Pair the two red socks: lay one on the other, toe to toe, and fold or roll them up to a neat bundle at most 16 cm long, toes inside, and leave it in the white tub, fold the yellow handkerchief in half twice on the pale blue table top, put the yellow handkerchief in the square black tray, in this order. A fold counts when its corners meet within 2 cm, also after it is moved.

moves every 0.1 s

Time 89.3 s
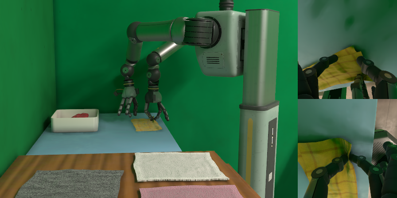C509 R505600747500600500599500510000t500493646i523577645m500510647r477577645e552490789 L477595748512599488544505590037t500528645i523397629m500473646r477398629e486488690

L503515498e503520503
L502513498e503518503
L501509498
hold
L501503498
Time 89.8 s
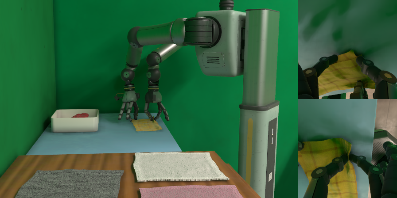C509 R505600747500600500599500510000t500493646i523577645m500510647r477577645e552490789 L478600748512599489544505590037t500528645i523397629m500473646r477398629e486493691

hold
Lt500502501
Rt500516492m500475488 Lt500503501
Rt500513494m500479491
R500499500t500511495m500482493
R501499500t500510496m500484494 Lt500504501
Rt500509496m500486495
R503499499t500508496i500502499m500488495r500502499
R504499499i500504498r500504498 Lt500504502
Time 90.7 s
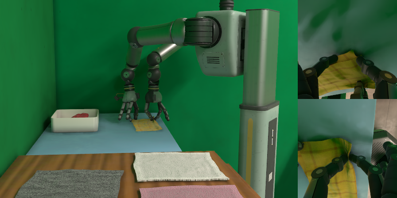C509 R505600747500600500599500510000t500492646i523578645m500510648r477578645e552490789 L478600748513599489544504590037t500528644i523397629m500473646r477398629e486493691

R505499500t500507497i500505497m500489496r500505497
R505499500i500506497m500490496r500506497 Lt500505502
R505500500i500506497r500506497
R505500500t500507497i500505498m500491496r500505498
R504500500i500504498r500504498
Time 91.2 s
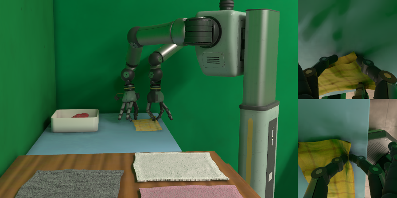C509 R508600747500600500599500510000t500492646i523586641m500510648r477586641e553490790 L478600748513599489544504590037t500528645i523397629m500473646r477398629e486493690

R504499500i500503498r500503498
Rm500491497 Lt500506501
Ri500502499r500502499
hold
Ri500501499r500501499
hold
Lt500506502
R500500499
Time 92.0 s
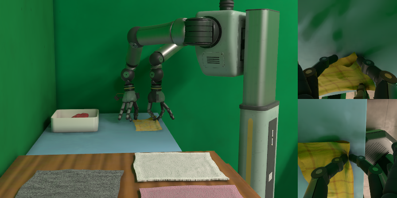C509 R509600747500600500599500510000t500492646i523590639m500510648r477590639e554490791 L478600747513599489544504590037t500528645i523397629m500473646r477398629e486493690

R499500499i500501500r500501500
hold
hold
hold
R499500500t500510496m500486494 L501502498t500507501
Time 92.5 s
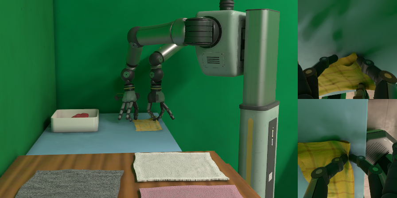C509 R508600747500600500599500510000t500492646i523591638m500510648r477591638e554490791 L478600747513599489544504590037t500528645i523397629m500473646r477398629e486493690

R498500499t500515493i500499500m500478489r500499500 L501500499
R498499499t500518490i500497502m500473485r500497502 L501496500
Ri500495503r500495503 L502492500t500505501
Rt500518490i500493504r500493504 L502489500t500499500
L501489500t500496499
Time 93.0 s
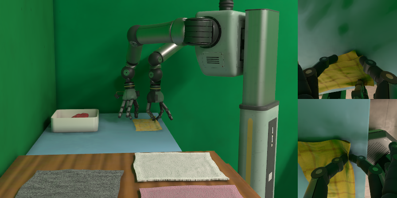C509 R507600747500600500599500510000t500493646i523585642m500509647r477585642e553490790 L478597748512599488544505590043t500533646i523397629m500473646r477398629e486491691

Ri500495502r500495503 Lt500495499
Ri500496502r500496502 L501498500
Ri500495502
hold
Rr500498501
Rr500498501 L502502498
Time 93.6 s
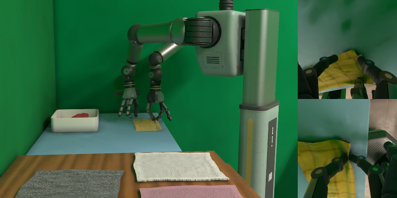C509 R507600747500600500599500510000t500493646i523578645m500509647r477580645e553490790 L478596749512599488544505590039t500530645i523397629m500473646r477398629e486490691

L503505498
L503507498
L503507499
L504506498
L504506498
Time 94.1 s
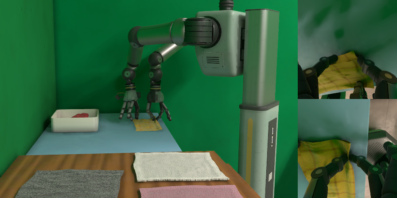C509 R507600747500600500599500510000t500493646i523578645m500509647r477578645e553490790 L479600748512599488544505590039t500529645i523397629m500473646r477398629e487493691

hold
R501499499500500501500
R500497499500500502500
R499493499500500503500
R498489499500500504500
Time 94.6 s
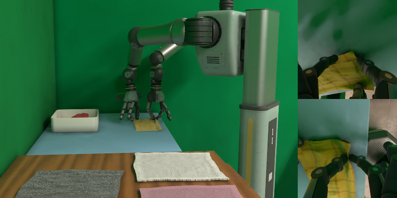C509 R507599747498600500599502510000t500492646i523578645m500509647r477578645e554489791 L480600749513599489544505590037t500528644i523397629m500473646r477398629e487493691

R498486499499500506500
R497486499499500506500
R495486499500500506500 Lt500501501
R494486499500500505500
R494486499500500505500
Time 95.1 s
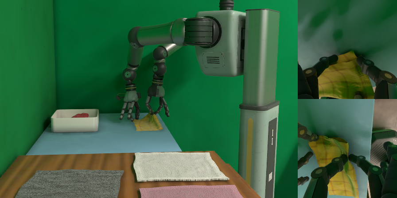C509 R505592747487599499599513510000t500492646i523578645m500509647r477578645e559485795 L480600749512599489544505590037t500528645i523397629m500473646r477398629e487493691

R496489498499500504500
R497492499499500503500
hold
hold
Lt500502501
hold
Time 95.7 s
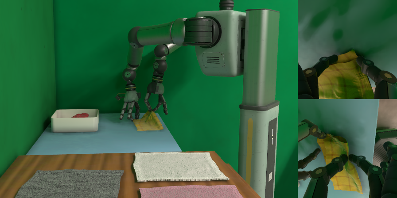C509 R503588747482598498598518510000t500492646i523578645m500509647r477578645e561484796 L480600749513599489544504590037t500528645i523397629m500473646r477398629e487493691

hold
Lm500504501
hold
Lm500504501
Lm500505501
Lm500506500
Lm500507500
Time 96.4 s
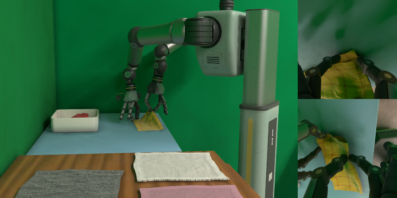C509 R503588747483598498598518510000t500492646i523578645m500509647r477578645e561484796 L480600749513599489544504590031t500528645i523397629m500479648r477398629e487493691

Lm500507499
hold
hold
hold
L501503497500500499500
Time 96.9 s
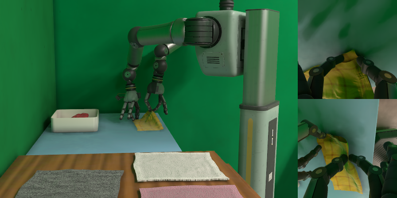C509 R503588747483598498598518510000t500492646i523578645m500509647r477578645e561484796 L480600749513599489544504590024t500528645i523397629m500486647r477398629e487493691

L501504497501500498500
L501504497502500498500m500501500
L501504497502500499500
hold
L501503498500500500500
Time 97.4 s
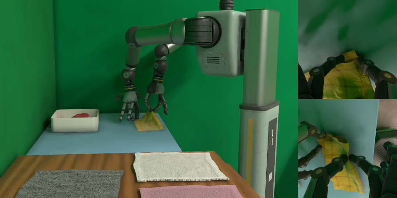C509 R503588747483598498598518510000t500492646i523578645m500509647r477578645e561484796 L479600748515599493544500590024t500529645i523397629m500487647r477398629e484493688

Lm500501500
Lm500501499
Lm500508497
Lm500509496
Lm500508497
Lm500505499
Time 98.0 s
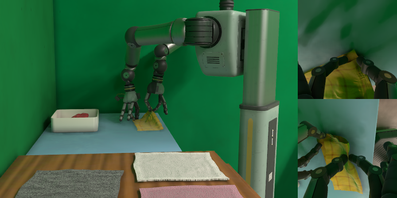C509 R503588747483598498598518510000t500492646i523578645m500509647r477578645e561484796 L479600748515599493544499590015t500528645i523397629m500495643r477398629e483493688

hold
hold
hold
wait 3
L502503497499494500500
L504503496499488500500
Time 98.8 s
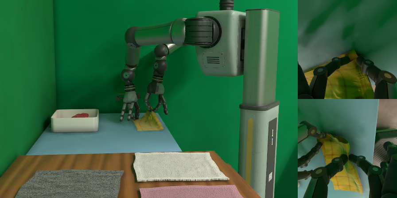C509 R503588747482598498598518510000t500492646i523578645m500509647r477578645e561484796 L480600748516599494540499592012t500528645i523397629m500498643r477398629e483493687

L504503496499486500500
L504503496499486500500
L504503496499486500500
L504503497499486500500
L504503497499487500500
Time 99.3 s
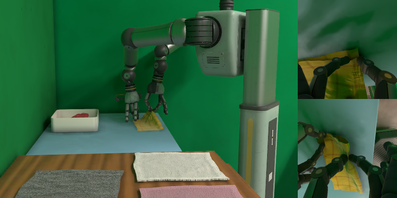C509 R503588747482598498598518510000t500492646i523578645m500509647r477578645e561484796 L482600748517599498515499599013t500528645i523397629m500498643r477398629e479495682

L503503497499489500500
L502503497499493500500
hold
hold
Lm500493503
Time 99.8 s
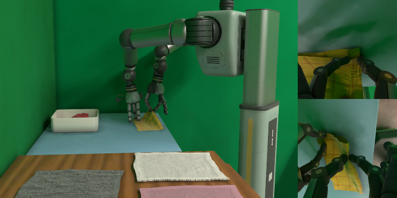C509 R503588747483598498598518510000t500492646i523578645m500509647r477578645e561484796 L482600748517598500505499600013t500529645i523397629m500497643r477398629e477496680

Lm500494501
hold
Lm500495500
Lm500494501
Lm500493501
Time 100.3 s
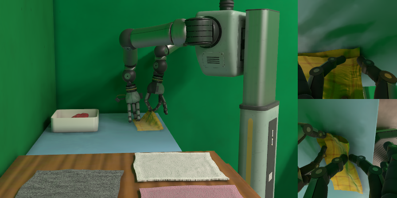C509 R503588747483598498598518510000t500492646i523578645m500509647r477578645e561484796 L482600748517598500505499600022t500529645i523397629m500488645r477398629e477496680

Lm500493501
Lm500493501
Lm500493501
Lm500494501
hold
hold
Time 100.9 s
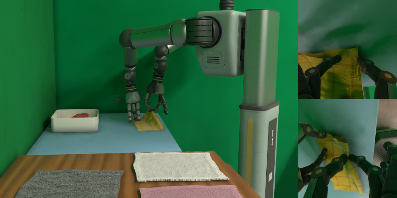C509 R503588747483598498598518510000t500492646i523578645m500509647r477578645e561484796 L482600748517598500505499600031t500529645i523397629m500480646r477398629e477496680

L499502498496508503500m500496501
L497502499494516505500m500497501
L496502500495519503500
L496503499498518501500
L498505497503511499500
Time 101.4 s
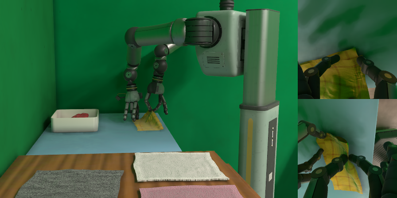C509 R503588747482598498598518510000t500492646i523578645m500509647r477578645e561484796 L481600748512599492530504595033t500528645i523397629m500477647r477398629e483493688

R500499498 L499506496507504498500
L500506496506500498500
hold
L502505499500495500500m500497502
L504505499500491500500
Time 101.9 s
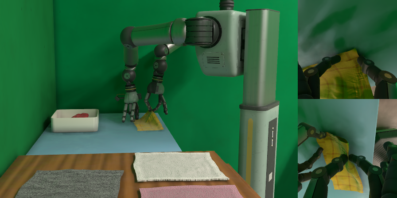C509 R503588747482598498598518510000t500492646i523578645m500509647r477578645e560484796 L480600748514599500530496595033t500530646i523397629m500479645r477398629e478493682

L505505498500489499500
L506505497500489499500
L506505497500489500500
L505505497500488500500
L505505497500488499500
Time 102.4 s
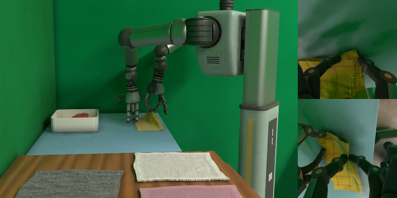C509 R503588747483598498598518510000t500492646i523578645m500509647r477578645e561484796 L482600748513599503509496599032t500530646i523397629m500480645r477398629e476495678

L505505498500489499500
hold
hold
L502505498500499500500
hold
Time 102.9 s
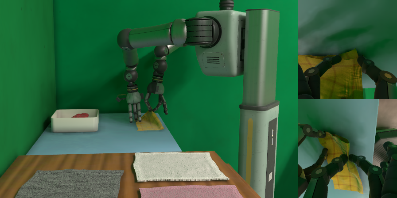C509 R503588747483598498598518510000t500492646i523578645m500509647r477578645e561484796 L482600748513599504500496600032t500530646i523397629m500480645r477398629e475496677

hold
L502504497503500499500
L502503497506499499500
L502502497507499500500
L502501497507500500500m500493502
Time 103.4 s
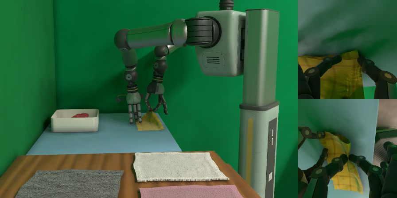C509 R503588747483598498598518510000t500492646i523578645m500509647r477578645e561484796 L482600747513599511499489599031t500530646i523397629m500481645r477398629e472496672

Lm500492502
Lm500491502
hold
Lm500491502
L502502498
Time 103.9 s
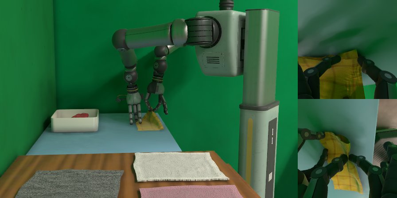C509 R503588747483598498598518510000t500492646i523578645m500509647r477578645e561484796 L483600747513598514499486599033t500530646i523397629m500479645r477398629e471496669

L502500498m500492502
L502495498m500494502
L501494498m500496502
Lm500500501
Lm500503500
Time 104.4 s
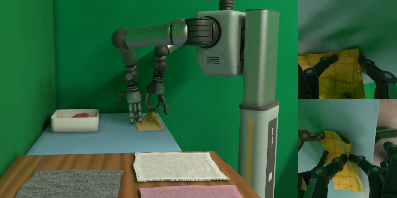C509 R503588747483598498598518510000t500492646i523578645m500509647r477578645e561484796 L483599747513598514499486599038t500530646i523397629m500474647r477398629e470496668

hold
hold
L500496500t500495499m500503500
L500494500500501500500t500491499m500505500
L499492502498508502500t500488499m500505500
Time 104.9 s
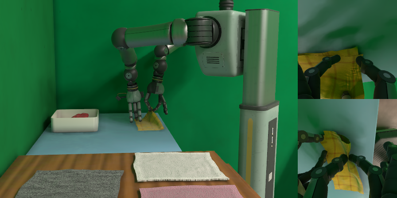C509 R503588747483598498598518510000t500492646i523578645m500509647r477578645e561484796 L483597747513598513501486599028t500525645i523397629m500479647r477398629e470495669

L498492506496516503500t500492500m500505500
L496494510493525504500t500495500m500505500
L495497511492530504500t500499500m500502500
L496498509493524503500t500495498i500501501m500508497r500502501
L498499505495516502500t500498500i500500499m500502500r500499500
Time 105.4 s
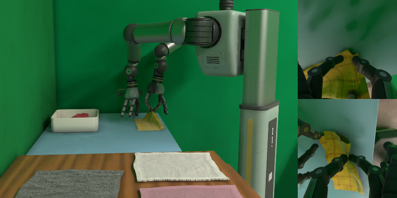C509 R503588747483598498598518510000t500492646i523578645m500509647r477578645e561484796 L480595752510599496544499590013t500518644i523398630m500487646r477399630e481490686

L499499501498508501500t500498499i500500499m500503499r500499500
Lt500493498i500502501m500509497r500502502
Lt500501500i500498498m500499500r500499500
Lt500497500i500497497m500504499r500501501
L501500499500501500500t500504501i500493494m500492502r500496496
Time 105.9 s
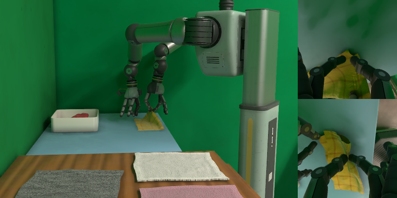C509 R503588747483598498598518510000t500492646i523578645m500509647r477578645e561484796 L480595752509599495548500588007t500515644i523402633m500490645r477399631e484489689

L502501500501505501500t500503501m500494502r500497498
L503503501501508502500i500496496
L503503501501510502500
L503504502501509502500
L502505501501505501500
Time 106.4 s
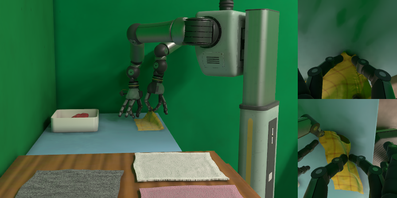C509 R503588747483598498598518510000t500492646i523578645m500509647r477578645e561484796 L481597754506600495560500580016t500517645i523398629m500484647r477398629e486489690

L501506499
L501505498
L501505498
L501504499
L501504499
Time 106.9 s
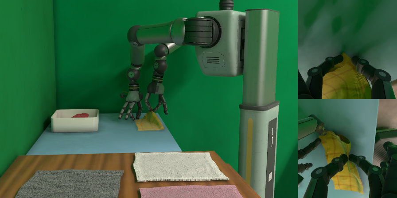C509 R503588747483598498598518510000t500492646i523578645m500509647r477578645e561484796 L481600754506600496561500580015t500517645i523398629m500484647r477397629e486491691

hold
Lm500499500
Lt500501501
Lt500502501
Lt500500501m500501501
L501502499500496500500t500496501m500504501
L501502499500491501500m500504500
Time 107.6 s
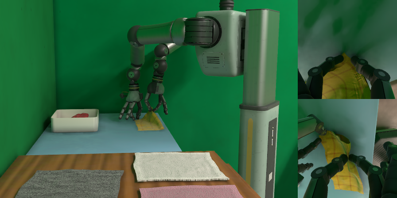C509 R503588747483598498598518510000t500492646i523578645m500509647r477578645e561484796 L481600754506600496557500582012t500515645i523398629m500486647r477397629e486492691

L501503499500489501500t500495500m500505500
L501503499500489500500t500495500m500505500
L501503498500489500500t500496500m500505500
L501502498499489500500t500496500m500505500
L501502498499489500500t500496500m500504500
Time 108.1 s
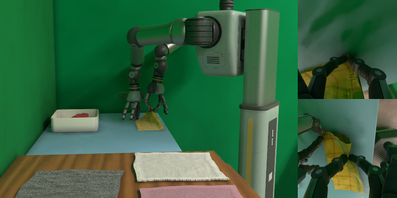C509 R503588747483598498598518510000t500492646i523578645m500509647r477578645e561484796 L482600754506600497540500592000t500509644i523398629m500493646r477397629e485493690

L502502499500490500500m500504500
L501502498500493500500t500497501m500504501
Lt500496500m500505500
Lm500506500
Lm500504499
L501503498500499500500t500493497i500502502m500511495r500502502
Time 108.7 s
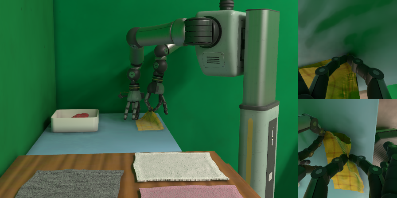C509 R503588747482598498598518510000t500492646i523578645m500509647r477578645e561484796 L482600755506600498532500595000t500508646i523398629m500495648r477397629e485494689

L501504498500493499500t500486493i500504504m500520489r500505505
L501503497500487498500t500482491i500506505m500526485r500506505
R502500499 L501503497499484498500t500483491i500506505m500526485r500506505
R504503500 L501503497499485498500i500506505r500506505
R506507500500500501500 L501503497499491498500i500506505r500506505
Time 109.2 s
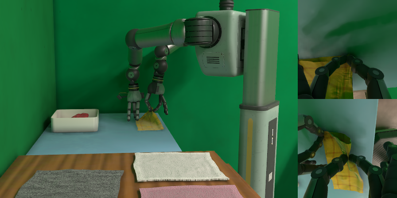C509 R504589747483598498598518510000t500492646i523578645m500509647r477578645e561484797 L482600755509600499511500599000t500506645i523404635m500495647r477404635e484496688

R508510500500500502500 Li500507505r500507505
R509512500500500502500 L501503498500499500500
R509514500
R508513500500500501500 Li500504502r500503502
R506511500 Li500504502r500503502
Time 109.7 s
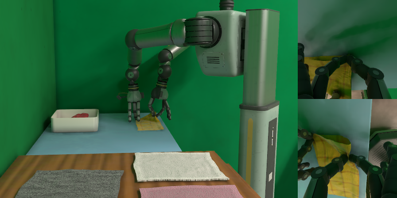C509 R508596747480598498597520510000t500492646i523578645m500509647r477578645e564489799 L482600755510600499508500600000t500506645i523412640m500495647r477412640e483496688

R504508500 Li500504502
R501504499 Li500505502r500501500
R500502499 Li500505502
Li500505502r500501500
Li500504502r500504502
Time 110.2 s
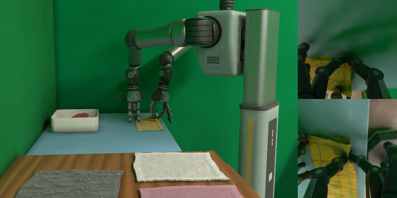C509 R509599748480598498597520510000t500492646i523578645m500509647r477578645e564491799 L482600755510600499508500600000t500506645i523420644m500495647r477414642e484496688

Lr500505502
Lr500505502
R500500499t500516492i500502499m500476488r500502499 Lr500504502
R500502499t500504496i500511495m500490494r500511494 Lr500503501
R499503499t500490498i500517490m500506498r500514492
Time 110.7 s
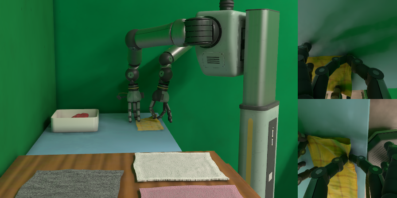C509 R509599748480598498597520510000t500492646i523581643m500509647r477581644e564491799 L482600755510600499508500600000t500506645i523422645m500495647r477421645e483496688

R499503499t500485499i500518489m500512499r500520486
Rt500484500i500513491m500514501r500515489
R500500499t500490501i500509492m500509501r500511492
R500498499t500496500
R500495499t500499500i500503497m500501500e498494499
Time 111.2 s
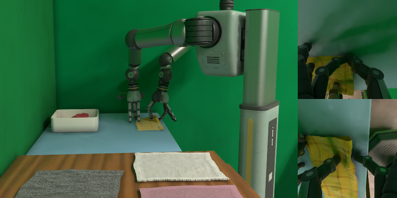C509 R509600747480598498597520510027t500477645i523599632m500521646r477603629e564492799 L482600755510600499508500600000t500506645i523422645m500495647r477422645e484496688

R500491499500501501500i500502498
R501486499500502500500
R500484500499507499500
R499485499497515499500r500502498
R500488498495525498500i500503498
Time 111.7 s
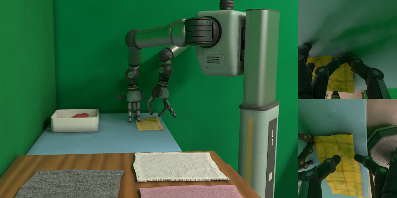C509 R508593747480598498598520498027t500477645i523598633m500521646r477601631e564488799 L482600755510600499508500600000t500506645i523422645m500495647r477422645e484496688

R500492498493535497500
R499495499492540497500i500504496
R499497499492543497500e497506497
R499497498492545496500
R499497498493546496500
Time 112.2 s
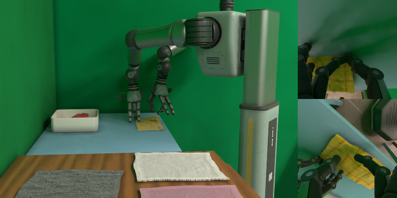C509 R508591747484599498569510429027t500477645i523602630m500521646r477601631e564491799 L482600755510600499508500600000t500506645i523422645m500495647r477422645e483496688

R499497498494543497500
R500498498494538497500
R500498499496530498500
R500499500498520499500e498502498
R500499499499511499500
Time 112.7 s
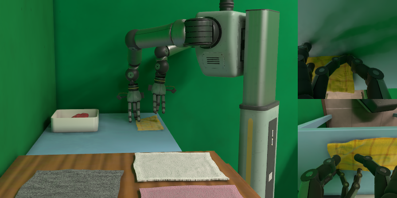C509 R508590747487599499514501401027t500477645i523602629m500521646r477601631e563494798 L482600755510600499508500600000t500506645i523422645m500495647r477422645e483496688

hold
hold
hold
R501503502
R502506505500500498500
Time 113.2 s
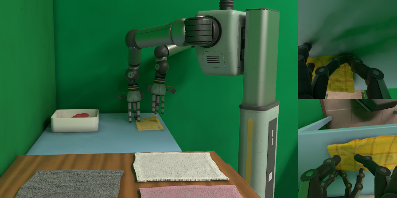C509 R508591747488599499510500401027t500477645i523602629m500521646r477601631e563494798 L482600755510600499508500600000t500506645i523422645m500495647r477422645e484496688

R504511508500500497500
R505515509500500497500
R505516507500500497500
R503514503
R503512500
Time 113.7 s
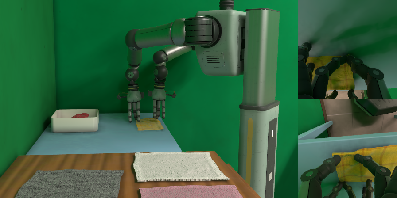C509 R510598751493600499510500401027t500477645i523602629m500521646r477601631e564498798 L482600755510600499508500600000t500506645i523422645m500495647r477422645e484496688

R503510500
R502506500
R501504499
hold
hold
R502503499
